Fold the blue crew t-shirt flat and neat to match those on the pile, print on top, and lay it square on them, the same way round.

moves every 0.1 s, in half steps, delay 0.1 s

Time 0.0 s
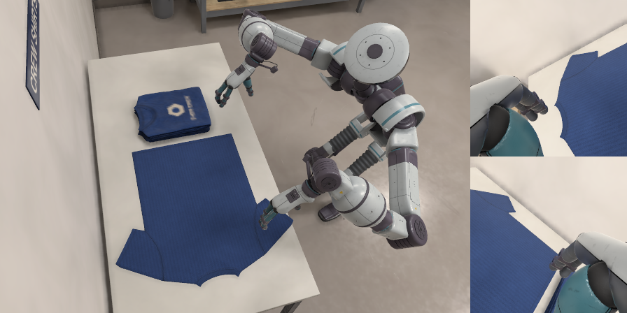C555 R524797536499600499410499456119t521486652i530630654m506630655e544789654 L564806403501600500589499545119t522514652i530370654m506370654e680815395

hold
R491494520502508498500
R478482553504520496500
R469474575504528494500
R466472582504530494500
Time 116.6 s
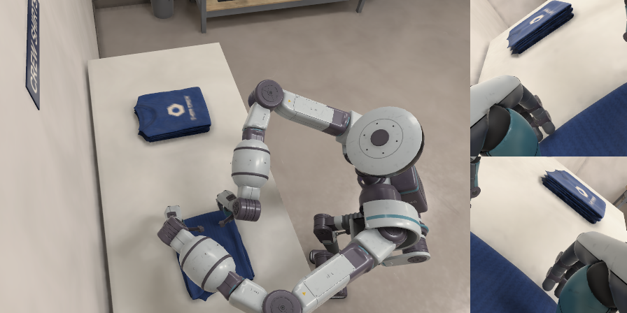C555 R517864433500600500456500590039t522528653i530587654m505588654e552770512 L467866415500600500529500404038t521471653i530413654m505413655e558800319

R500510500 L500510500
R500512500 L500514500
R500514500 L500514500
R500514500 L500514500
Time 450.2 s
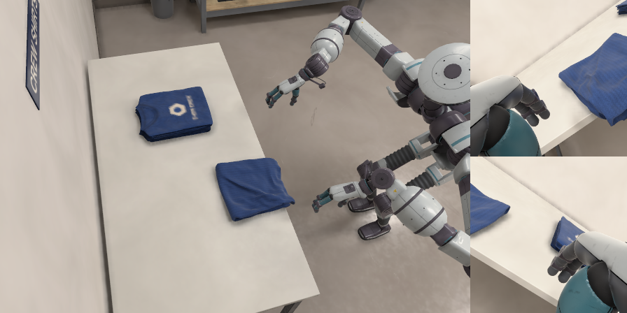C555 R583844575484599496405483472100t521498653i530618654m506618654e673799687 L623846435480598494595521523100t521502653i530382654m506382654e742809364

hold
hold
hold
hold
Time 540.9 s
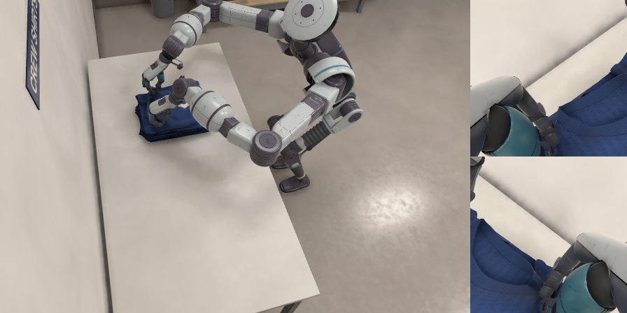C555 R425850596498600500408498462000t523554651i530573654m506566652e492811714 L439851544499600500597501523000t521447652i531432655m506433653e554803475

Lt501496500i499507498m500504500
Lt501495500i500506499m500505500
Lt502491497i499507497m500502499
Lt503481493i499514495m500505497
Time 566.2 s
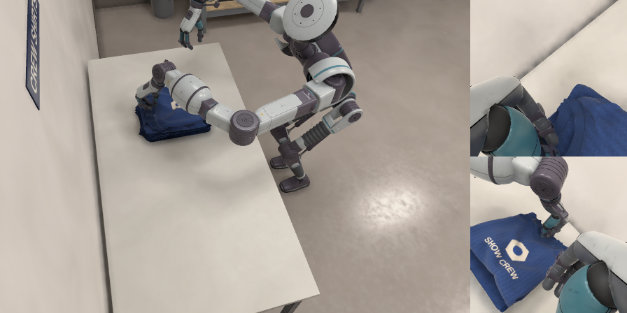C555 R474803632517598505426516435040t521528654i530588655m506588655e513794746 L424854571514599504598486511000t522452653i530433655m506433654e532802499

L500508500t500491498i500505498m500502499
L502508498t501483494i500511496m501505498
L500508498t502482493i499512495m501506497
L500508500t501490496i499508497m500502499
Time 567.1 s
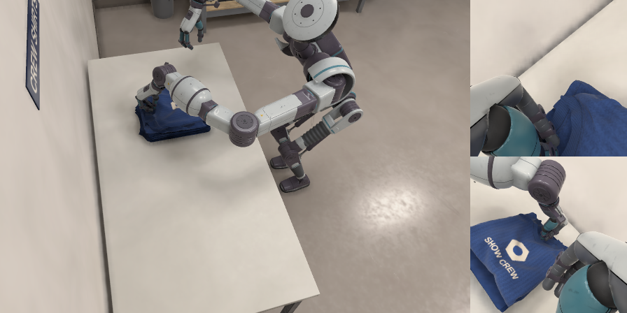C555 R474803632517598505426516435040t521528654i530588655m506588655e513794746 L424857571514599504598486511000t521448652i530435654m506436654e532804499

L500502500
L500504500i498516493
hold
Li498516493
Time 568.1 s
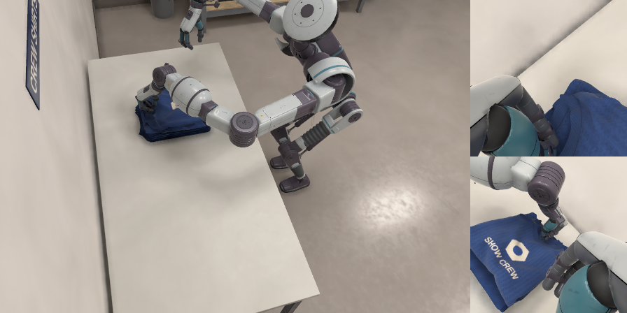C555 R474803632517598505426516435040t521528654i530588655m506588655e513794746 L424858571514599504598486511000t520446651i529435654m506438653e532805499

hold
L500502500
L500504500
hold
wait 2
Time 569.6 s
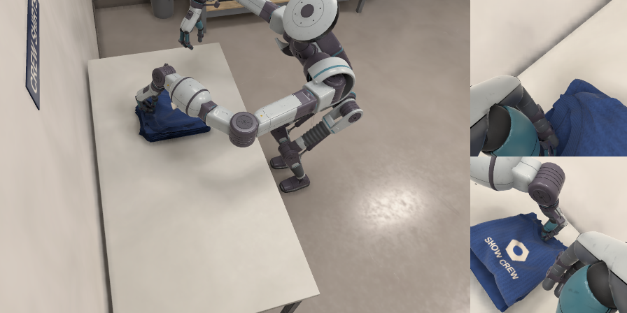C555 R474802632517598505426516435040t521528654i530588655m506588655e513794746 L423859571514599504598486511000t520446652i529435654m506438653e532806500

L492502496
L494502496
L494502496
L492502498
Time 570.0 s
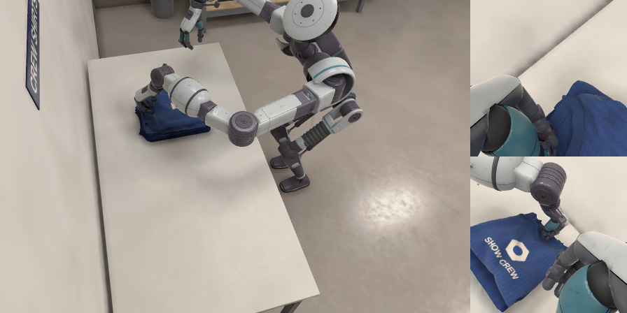C555 R474802632517598505426516435040t521528654i530588655m506588655e513794746 L421859570514599504598486511000t520446652i529435654m506438653e531806501

L492502498
hold
hold
hold
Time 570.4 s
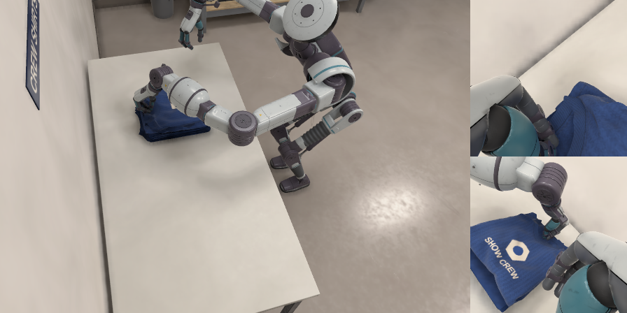C555 R474802632517598505426516435040t521528654i530588655m506588655e513794746 L420859570514599504598486511000t520446652i529435654m506438653e531806501

hold
L496502498
L492502496
L490502496
L490502498
L492502498
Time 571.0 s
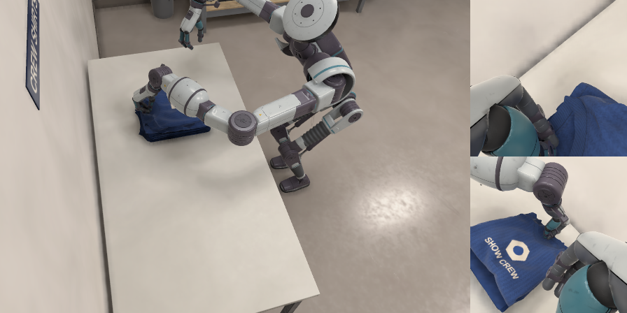C555 R474802632517598505426516435040t521528654i530588655m506588655e513794746 L419859570514599504598486511000t520446652i529435654m506438653e531806502

L492502498e498494504
L492502496
L490502496
L492504496
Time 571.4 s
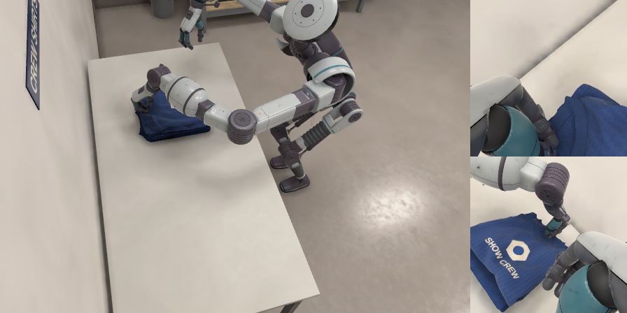C555 R474802632516598505426516435040t521528654i530588655m506588655e513793746 L417859569514599504598486511000t520446652i529435654m506438653e530805503

L492500496
hold
hold
L498502500
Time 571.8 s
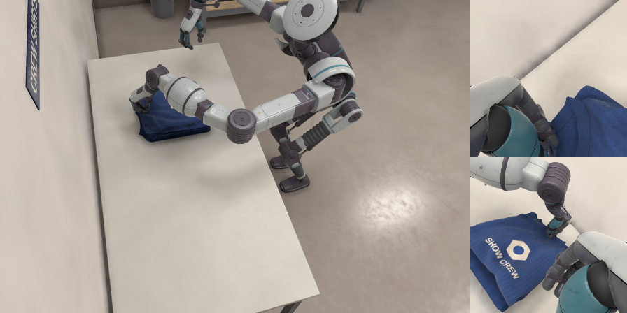C555 R474803632517598505426516435040t521528654i530588655m506588655e513794746 L416859569514599504598486511000t520446652i529435654m506438653e530805504

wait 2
L500496500
L500490500
L500484500
L500484500
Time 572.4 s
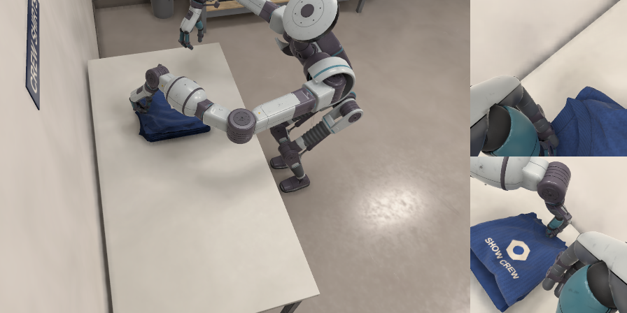C555 R474803632517598505426516435040t521528654i530588655m506588655e513794746 L416858569514599504598486511000t520446652i529435654m506438653e530805504

L502486500
L504490498
L506492492
L507494486
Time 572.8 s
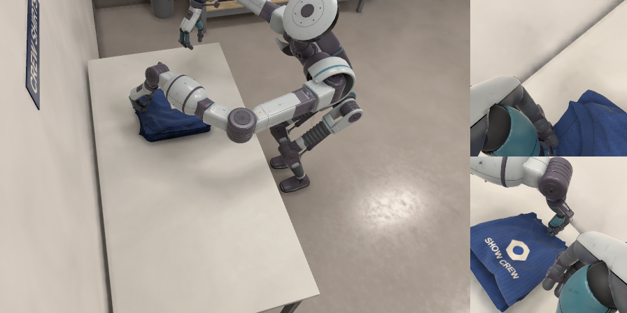C555 R474803632517598505426516435040t521528654i530588655m506588655e513794746 L416855569513599504598486511000t520446652i529435654m506438653e530804503

L511494481t504482492i501514494m500504498
L513496479t503489496i501509497m500501500
L513500479t502497499i501504499m500499501e517494477
L513504479t501503500i499500500m500497501
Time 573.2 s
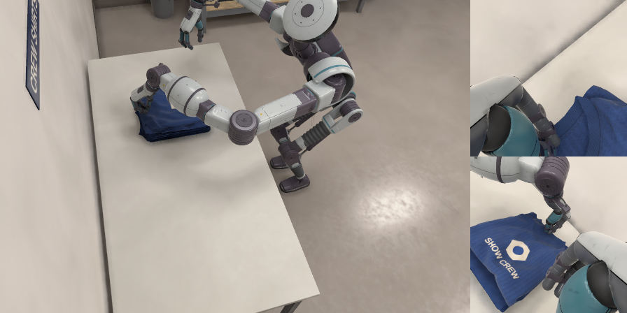C555 R474803632517598505426516435040t521528654i530588655m506588655e513794746 L418854565513599504598486511000t520446651i531435654m505438653e532804500

L511506483i500501500
L507508488t500501500
L504510494
L500512498t502490497i499507497m500503499
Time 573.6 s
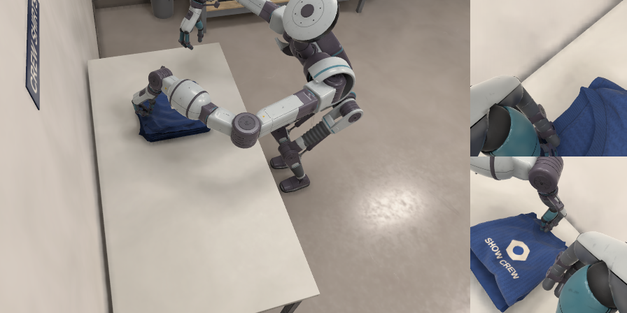C555 R474803632517598505426516435040t521528654i530588655m506588655e513794746 L421855562513599504598486511000t520450652i531435655m505435654e534803497

L500514502t503481493i499513494m501506497
L500514502t504477491i499515493m501507497
Lm501506497
Li497514494
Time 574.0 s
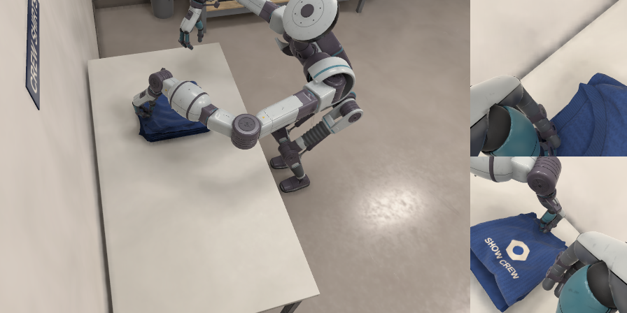C555 R474803632517598505426516435040t521528654i530588655m506588655e513794746 L421858561514599504598486511000t520446651i532437654m506437653e534805496

L500500500t504480492
Lt504480492
Li497515493
L500502500
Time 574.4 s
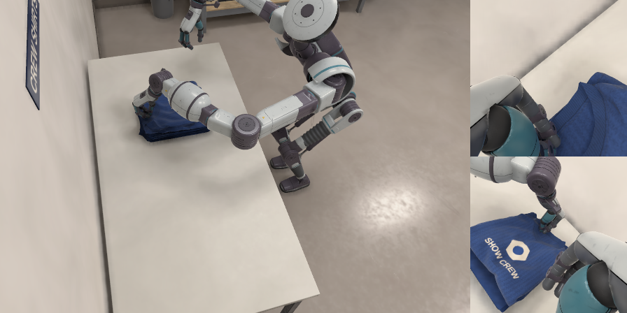C555 R474803632517598505426516435040t521528654i530588655m506588655e513794746 L421858561514599504598486511000t520445651i531436654m506437653e534805496

hold
L500502500i500516493
hold
hold
hold
L500502500
hold
hold
L500502500
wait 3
L500504500
hold
hold
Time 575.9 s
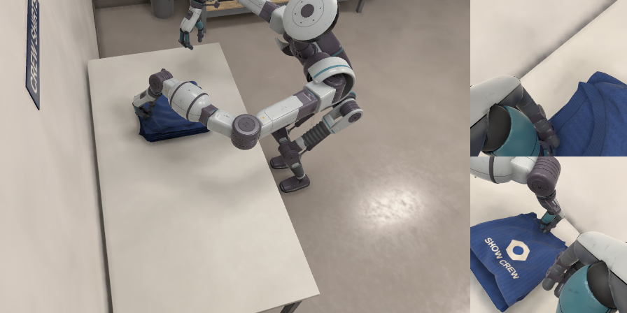C555 R474803632517598505426516435040t521528654i530588655m506588655e513794746 L421859561514599504598486511000t519445651i530436654m506437653e534805496

hold
L498504500
hold
L496504498
L494504496
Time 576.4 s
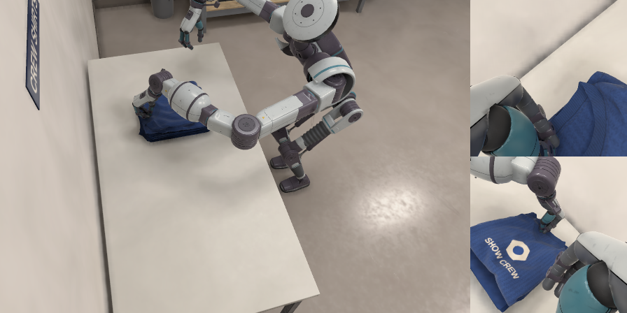C555 R474802632517598505426516435040t521528654i530588655m506588655e513794746 L421859561514599504598486511000t519445651i530436654m506437653e534805497

L492504496
L492504494
L492504494
L492504494
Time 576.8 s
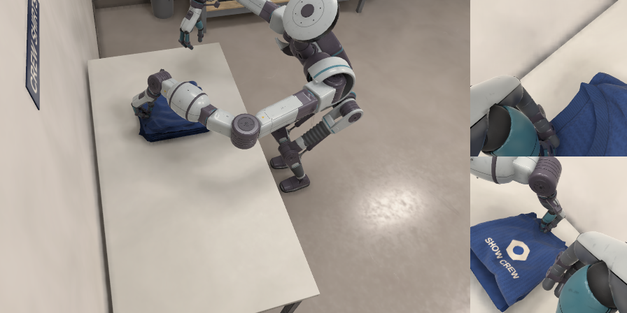C555 R474802632517598505426516435040t521528654i530588655m506588655e513794746 L419859561514599504598486511000t519445651i530436654m506437653e534806497

L492504494
L492504494
L492504494
L490504494
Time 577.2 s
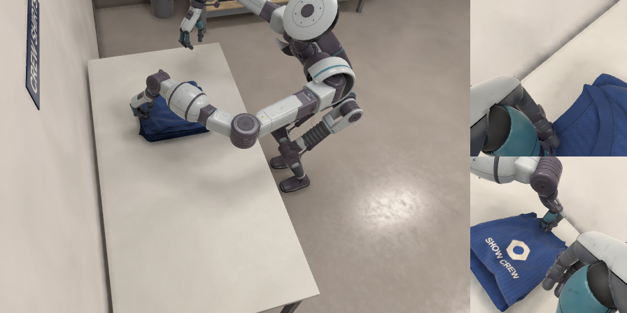C555 R474802632517598505426516435040t521528654i530588655m506588655e513794746 L418859560514599504598486511000t519445651i530436654m506437653e533806498

L490504494
L492504494
hold
hold
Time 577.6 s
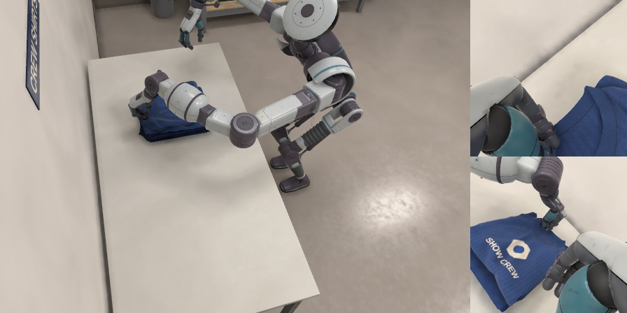C555 R474802632517598505426516435040t521528654i530588655m506588655e513794746 L416859559514599504598486511000t519445651i530436654m506437653e533806499

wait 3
L500484498
L500464498e500476500
L500448500e500468500
L504446500e500470500
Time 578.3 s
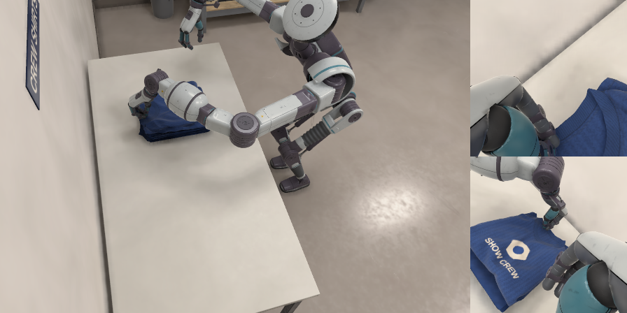C555 R474803631517598505426516435040t521528654i530588655m506588655e513794746 L416855559514599504598486511000t519445651i530436654m506437653e533804499

L510446500500502500500
L516446495500504500500
L528448493502506500500t504487495i499511495m500503498
L538446488502506498500t503497499i500503498m500499500
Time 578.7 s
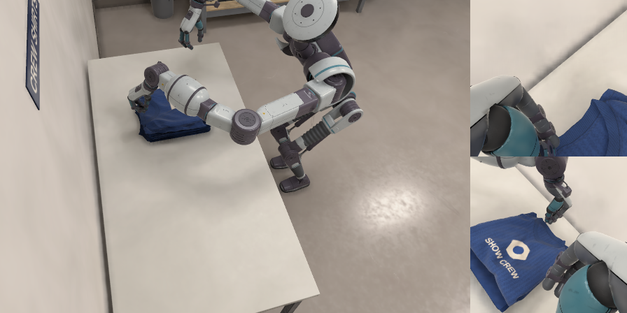C555 R474803632517598505426516435040t521528654i530588655m506588655e513794746 L418844559513599504599486510000t519445651i530436654m506437653e534799497

L549448486502506498500t502509502i500494500m500493501e532474463
L559448485502506498500t502507502i500497500m500496501
L569448481500506498500t502509502i500495501m500494501
L575452481500506498500t501504500i500498500m500498500
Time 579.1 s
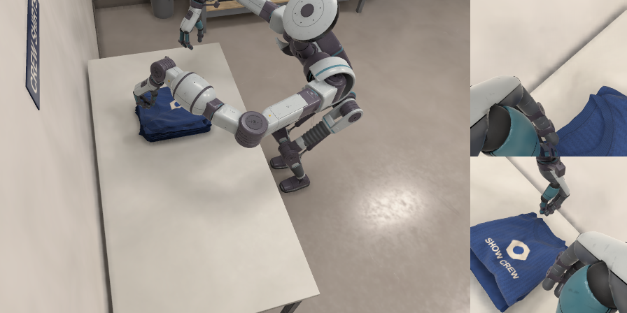C555 R474802632517598505426516435040t521528654i530588655m506588655e513793746 L428833556514599504599486505000t521451653i530432654m506432654e540794490

L579454478502506498500t500505500i500495500m500495500
L581456478502506498500t500501500i500499500m500499500e552482452
L579458480502506498500t500504500i500496500m500496500e554480454
L577462483502506496500t500502500i500498500m500498500
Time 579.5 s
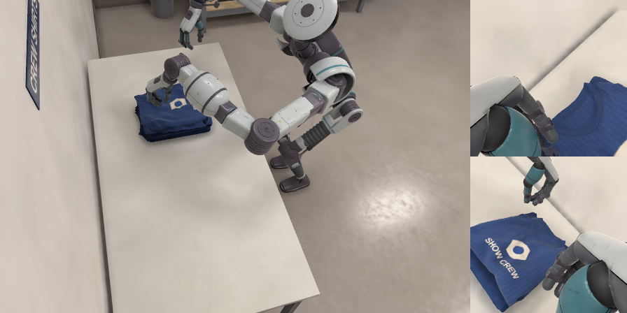C555 R474803631517598505426516435040t521528654i530588655m506588655e513794746 L444823552514599504599486501008t521456653i530428654m506427654e550791479

L575464485502508496500t500505500i500495500m500495500
L573464485502508496500t500502500i500499500m500499500
L573466485502506498500t500504500i500496500m500496500
L573468487502506498500t500502500i500499500m500499500e553488466
